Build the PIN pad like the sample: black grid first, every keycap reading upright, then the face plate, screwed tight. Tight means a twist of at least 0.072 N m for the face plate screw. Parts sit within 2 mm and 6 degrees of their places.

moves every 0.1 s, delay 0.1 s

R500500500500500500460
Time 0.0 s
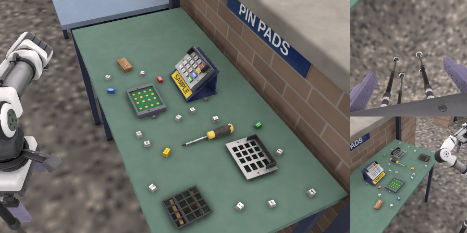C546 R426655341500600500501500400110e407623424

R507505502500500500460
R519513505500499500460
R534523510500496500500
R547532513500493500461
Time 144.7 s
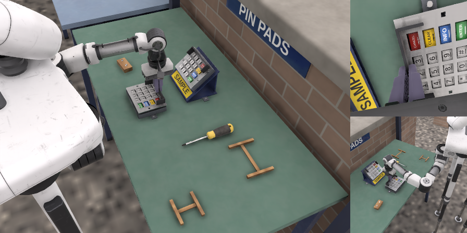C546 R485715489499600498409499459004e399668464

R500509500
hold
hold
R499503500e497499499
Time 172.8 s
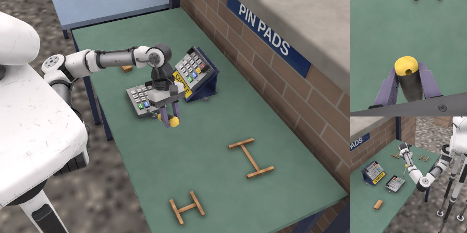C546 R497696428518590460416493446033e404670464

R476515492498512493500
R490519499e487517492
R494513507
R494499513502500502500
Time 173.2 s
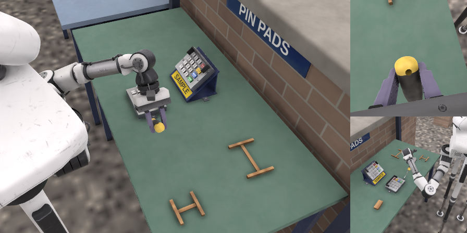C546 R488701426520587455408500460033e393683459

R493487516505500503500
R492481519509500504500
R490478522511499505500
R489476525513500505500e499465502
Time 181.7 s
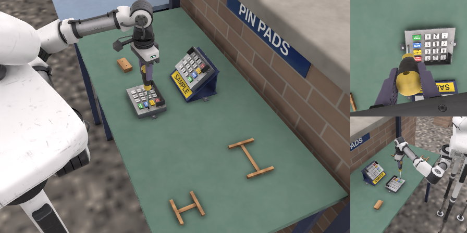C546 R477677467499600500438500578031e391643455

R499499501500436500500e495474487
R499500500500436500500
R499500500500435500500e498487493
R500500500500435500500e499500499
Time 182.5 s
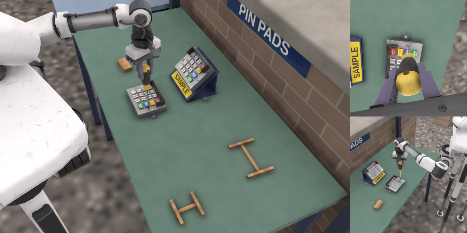C546 R476677467500600500436500423031e388632449

R499500500500435500500e500503501
R499501499500435500500
R500500499500435500500e500500500
R500500499500435500500e500499500
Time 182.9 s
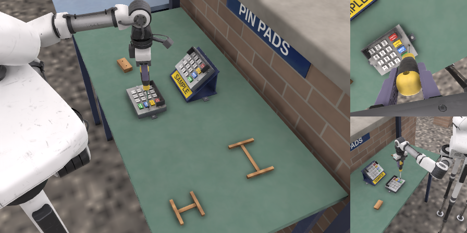C546 R476677467501600500519500402031e388632449

R501500499499435500500e501500501
R500500500499435500500e501501501
R500500500499436500500e501500500
R501500500499436500500e501500500
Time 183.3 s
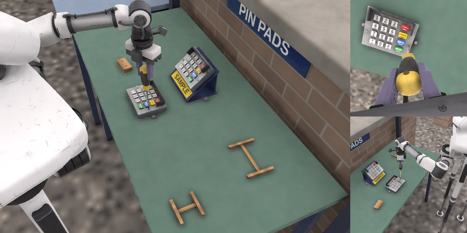C546 R476677467500600500588500453031e388632449

R501500500499435500500e501502502
R501500499500435500500e501500501
R500500499500439500500e501503502
R500501500500460500500
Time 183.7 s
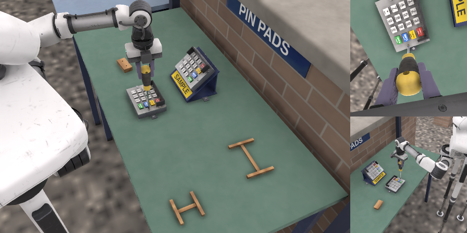C546 R476677467500600500592500539031e388632450

R500503500499487500500
R500503500500521500500
R500502500500547500500e501515507
R499502500500562500500e502519509
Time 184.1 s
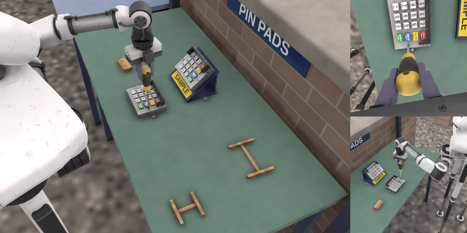C546 R476678467500600501590500544031e388634451

R499502500500566500500e502521509
R499502500501567500500e501512505
R499502501500566500500e500505502
R499502501500566500500e499500500
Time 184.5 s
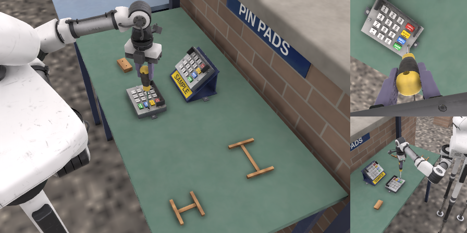C546 R476678467501600500591500458031e389641454

R500502501501566500500e500498499
R500502501501566500500e501500500
R500502501501566500500e501502501
R500502501501566500500e501504502
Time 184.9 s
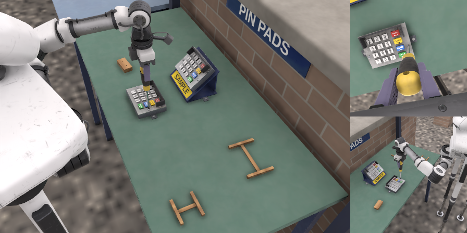C546 R476678467501600499524499403031e389641453

R500502501501566500500e500498499
R500502501501566500500e501499500
R501502501501566500500e501496499
R501502501501566500500e501503502
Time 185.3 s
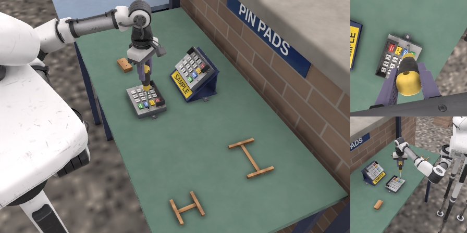C546 R476678467500600499440500420031e389641454

R501502501501566500500e501501501
R501502500501566500500e501501501
R501502500501566500500e500499500
R501502500501566500500e500497499
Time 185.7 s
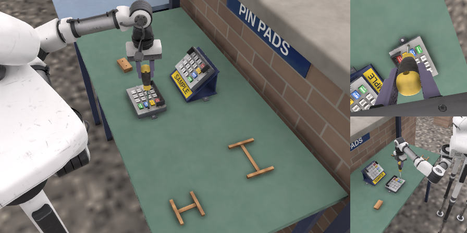C546 R476678467500600499400500497031e390641454

R501502500501566500500e500500500
R500502500501566500500e502512505
R500502500500562500500e500507503
R500502500500541500500e499499499
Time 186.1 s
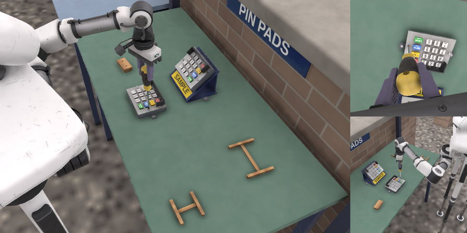C546 R477678467499600500434499575031e390642455

R500502500500518500500
hold
hold
R500500500500501500500
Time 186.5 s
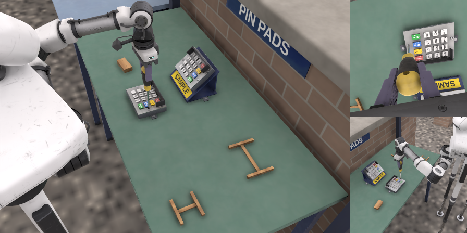C546 R477678467499600500455500589031e390642454

R500498500500497500500
R500498501500476500500e498488495
R500498501500452500500e496478490
R499499501500438500500e496472486
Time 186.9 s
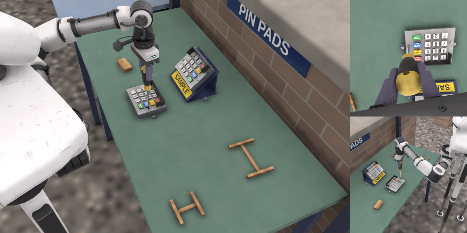C546 R477677467499600500438500579031e390640454

R499500501500436500500e497482490
R499500501500435500500e498490494
R500500500500435500500e499500500
R499500500500435500500
